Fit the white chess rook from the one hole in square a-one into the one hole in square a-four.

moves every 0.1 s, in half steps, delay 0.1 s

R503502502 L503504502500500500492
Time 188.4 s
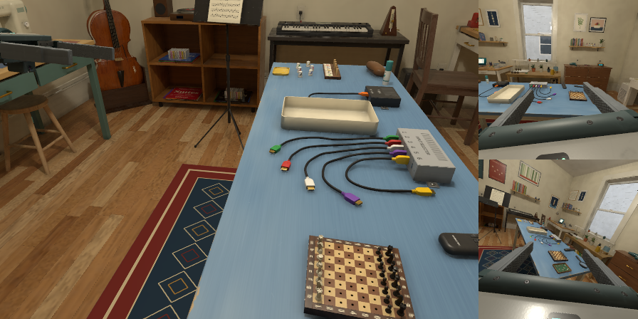C530 R446536265568507573573482434128e368609207 L431536406598507483485482403128e311595405

L515510496503504502500
L537518488506512505489
L565530476510520507500
L591542468513526510489
L606550462514530511500
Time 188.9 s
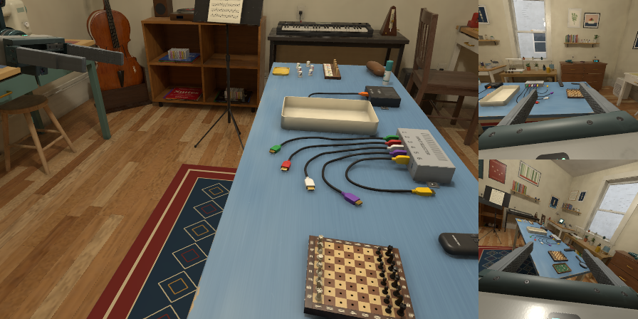C530 R446536265568507573573482434128e368609207 L439539403597510476478485404098e315593409

L613554460516532512488
L613556460516532512500
L611556458518530513489
L611556458518530513500
L610556460516530512489
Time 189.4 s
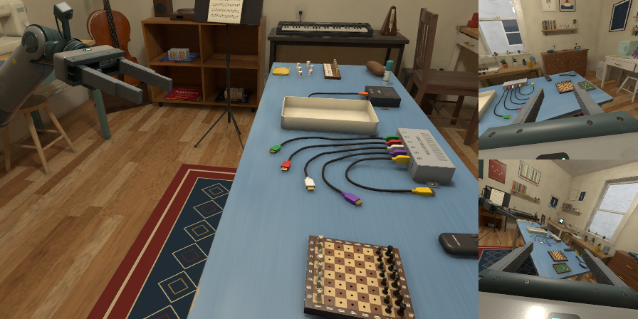C530 R446536265568507573573482434128e368609207 L463550394587523456456494411075e334585421

L610556460516530512500
L610558460516530512489
L607558460516530512500
L606558462516530512500
L599554464516528512488e617432510
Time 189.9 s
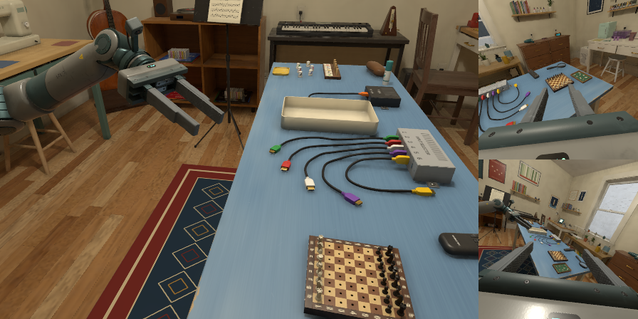C530 R446536265568507573573482434128e368609207 L487562384571536440436500423053e360573430

L594552468514526511500e612442497
L589552472514524511493e612462477
L587554470513524510500e621492446
L590554467514526511500e630498427
L593560462516526509500e636490415
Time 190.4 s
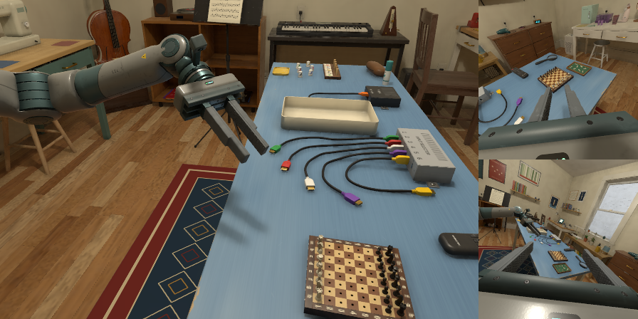C530 R446536265568507573573482434128e368609207 L507573376555548431421501438034e387564426

L597564460517528510500
L587566460517528510500
L575562464517528510500
L554552471516524509500
L536540479510516507500
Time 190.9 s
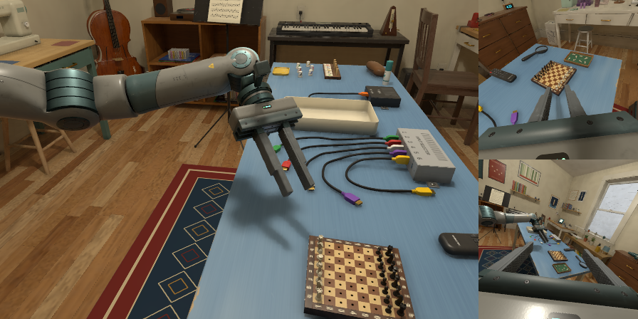C530 R446536265568507573573482434128e368609207 L525587368534559427409501458034e418558404

L518528489
L510518497
hold
hold
L506504502502500501500
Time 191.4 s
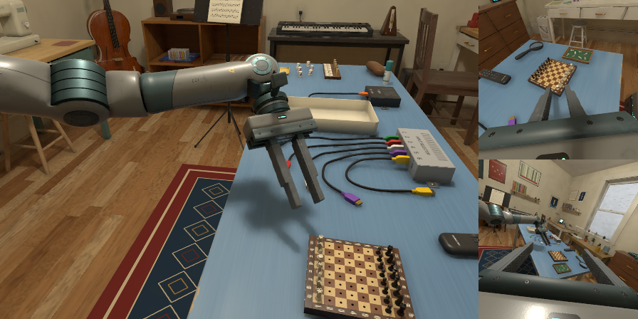C530 R446536265568507573573482434128e368609207 L528591365529562427407500462034e427551396

hold
hold
L504506501500500500495
L512520491
L520536477500500500495
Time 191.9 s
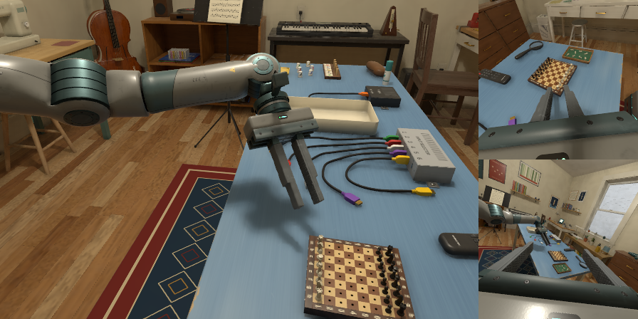C530 R446536265568507573573482434128e368609207 L528591365529563428407500462029e427551395

L528550463
L530556457
L524546465
L517534478
L510520490
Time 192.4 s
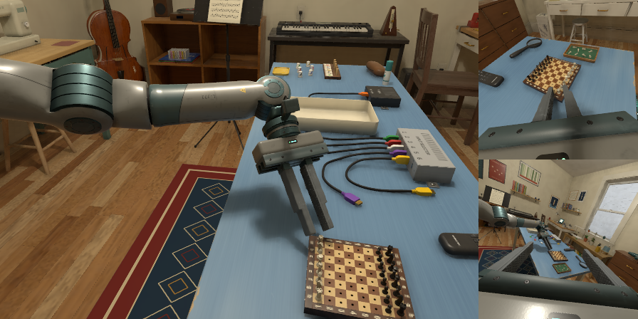C530 R446536265568507573573482434128e368609207 L533600357529563428407500463024e432551387

L508514496
hold
hold
hold
L506506502500500500495
L506508502500500500490
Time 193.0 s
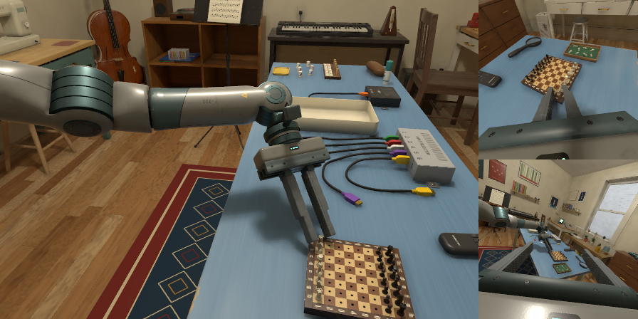C530 R446536265568507573573482434128e368609207 L533602356529563428407500462024e433552386

hold
hold
hold
L506506502500500500486
hold
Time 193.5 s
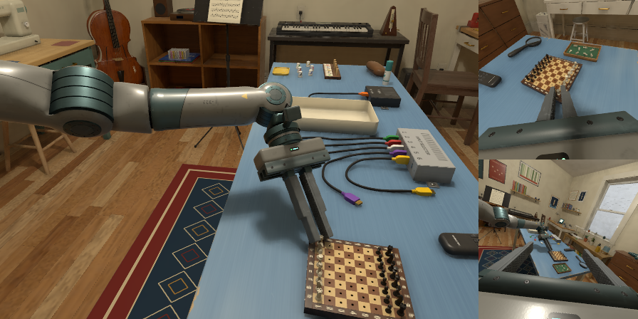C530 R446536265568507573573482434128e368609207 L533602356529563428407500462014e433552386

hold
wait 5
L508508503
L509510504
hold
hold
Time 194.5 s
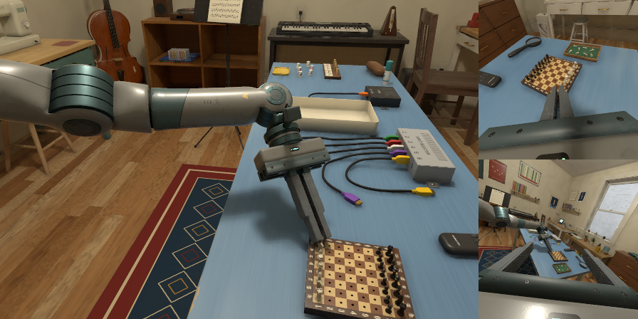C530 R446536265568507573573482434128e368609207 L533602356529563428407500463006e433551385

hold
L509506504
L509500504
L510492503
L512486501500498500500
L523484500500492500500
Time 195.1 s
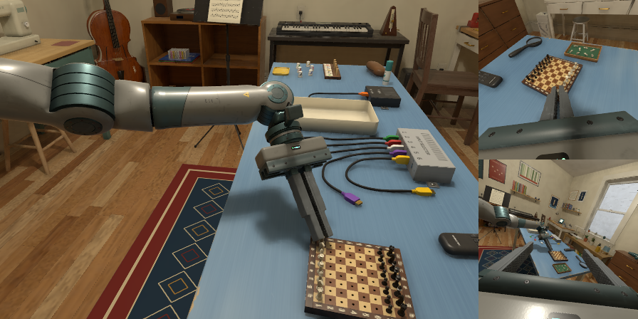C530 R447536265568507573573482434128e368609207 L534601356529563428407500462006e434550385

L535488496498484499500
L544496495498480499500
L548502493500478500500
L550506493500476500500
L548508493500478500500
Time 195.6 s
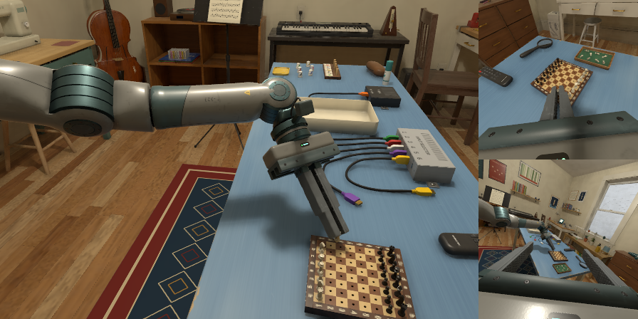C530 R446536265568507573573482434128e368609207 L541599354538563432413500451006e433551384

L535512496500484500500
L520514500
L509516504
L505516504
L505512504
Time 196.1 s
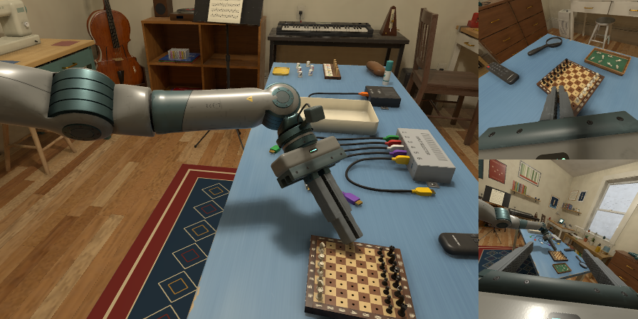C530 R446536265568507573573482434128e368609207 L546600353544563436417500444006e434552382

hold
L506506502
hold
hold
L506506502
hold
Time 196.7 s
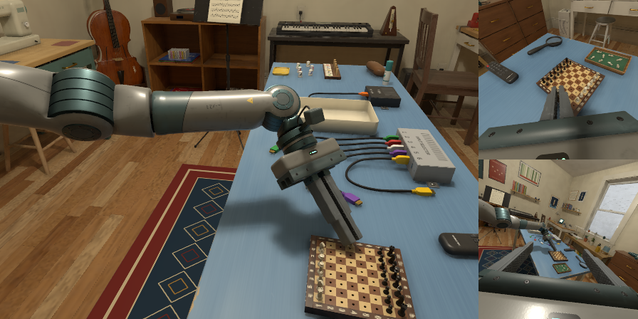C530 R446536265568507573573482434128e368609207 L546601353544563436417500444006e434552382

hold
L506506502
L506508502
L506512502
L506516502
L506518502
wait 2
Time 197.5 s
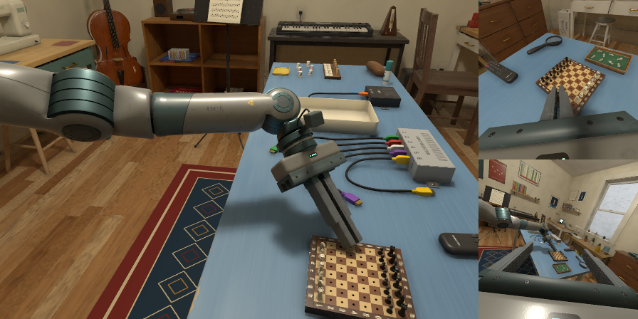C530 R446536265568507573573482434128e368609207 L546602353544563436417500444006e435551381

L505510504500500500516
hold
hold
hold
L505502504
L501492508
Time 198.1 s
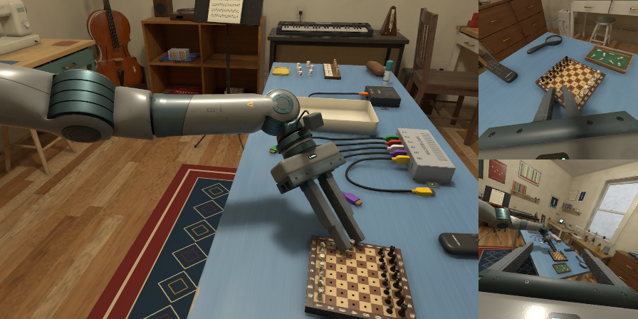C530 R446536265568507573573482434128e368609207 L546603353544563436417501444022e435552381

L495478516
L484458531
L478442543500500500510
L470432553e465506566
L466428555499502502527e466498562
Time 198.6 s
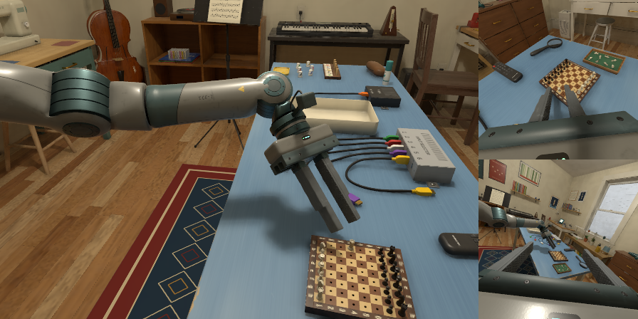C530 R446536265568507573573482434128e368609207 L542594359544563436418501443032e431553388

L470436550e469494552
L477448540
L489470524
L496490512
hold
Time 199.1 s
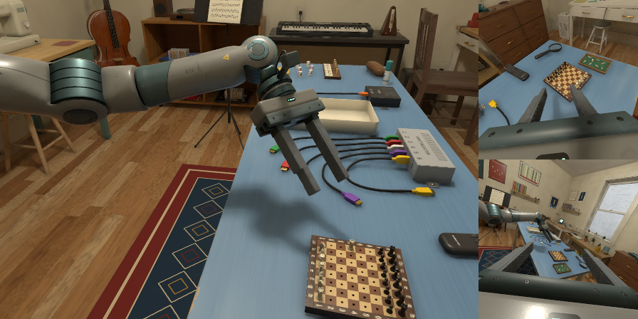C530 R446536265568507573573482434128e368609207 L536582367544563436417500444060e425552398

hold
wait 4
L503502502
hold
hold
hold
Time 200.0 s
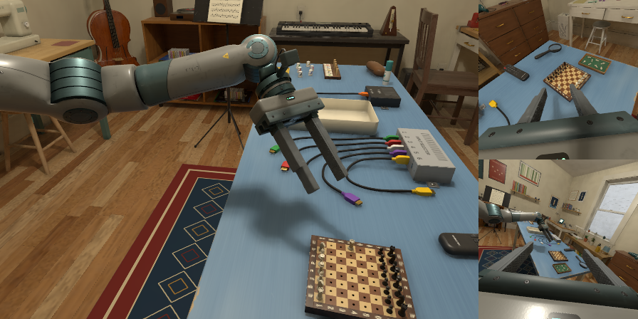C530 R446536265568507573573482434128e368609207 L536581367543563436417500444060e425551399

hold
hold
hold
hold
hold
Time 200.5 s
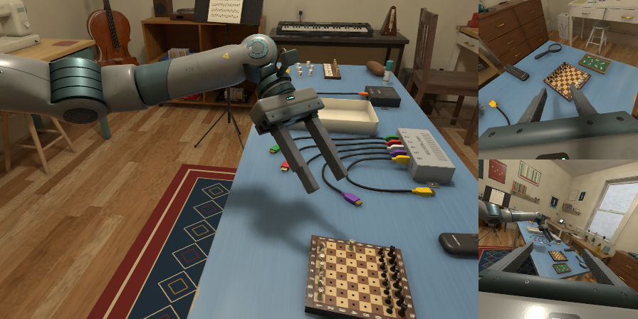C530 R446536265568507573573482434128e368609207 L536581367543563436417500444060e425551399

hold
hold
hold
hold
hold
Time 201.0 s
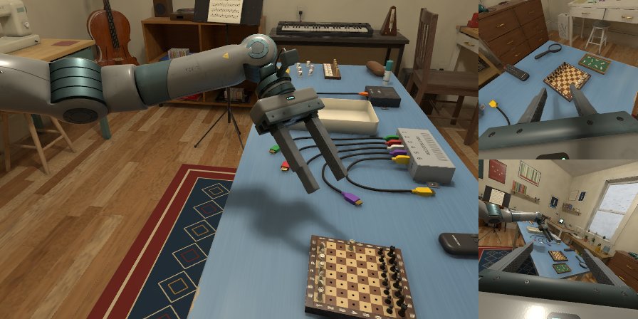C530 R446536265568507573573482434128e368609207 L536581367543563436417500444060e425551399

done
